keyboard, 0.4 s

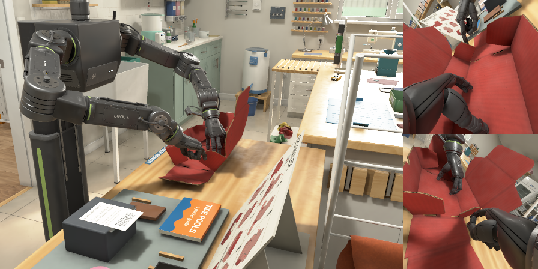R -24 481 1048, 10 99 5, 89 -11 44, 0, tips 28 65 79, 24 92 102, 4 34 54, -8 31 49, -19 31 46. L 46 521 1254, 0 100 -1, -33 1 95, 71, tips 13 3 105, 20 -79 106, 5 -81 104, -8 -35 52, -18 -33 47. Base. Camera 535, 1 34 94, 100 -2 0

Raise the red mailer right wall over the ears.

R> a39 r2 s62 i3 q4 l5 L> x15 thumb 0 -4 0 index -1 1 0 middle 0 2 0 ring -1 0 -1 little 1 -1 -1
